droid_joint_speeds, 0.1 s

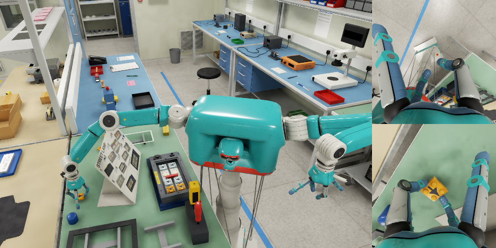R joints 62 86 -122 55 -37 48 18, 310 -742 25, -1 -1 -100, -50 87 -1, 37, tips 0 -26 123, 89 0 115, 0 25 123, -86 0 116. L joints 109 98 -92 134 -66 86 74, 301 339 311, -1 0 -100, 94 34 -1, 22, tips 0 18 123, 95 0 110, 0 -18 124, -96 0 108. Torso joints 529. Base. Camera 1118 85 1071, -81 -24 -53, -27 96 -3

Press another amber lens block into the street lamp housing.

[0.37, 0.27, -0.07, 0.26, -0.31, 0.16, 0.19, 0.83, 0.000, 0.000, 0.000, 0.000, 0.000, 0.000, 0.000, 0.000, 0.000, 0.000, 0.000, 0.000, 0.00, 0.00, 0.00, 0.00, 0.00, 0.00, 0.00, 0.82, 0.000, 0.000, 0.000, 0.000, 0.000, 0.000, 0.000, 0.000, 0.000, 0.000, 0.000, 0.000, 0.000, 0.000, 0.000, 0.00]
